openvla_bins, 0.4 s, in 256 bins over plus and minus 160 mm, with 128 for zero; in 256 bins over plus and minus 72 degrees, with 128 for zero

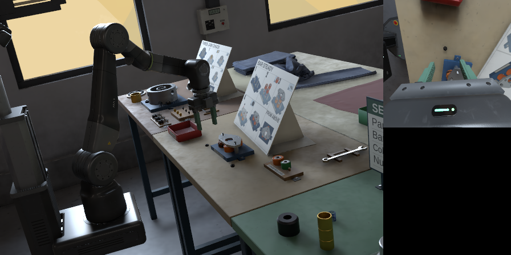R 61 -13 1835, 17 93 33, 83 -32 46, 62. Base. Camera 697, -17 -93 -33

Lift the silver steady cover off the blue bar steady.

172 130 81 130 142 133 203 128 128 128
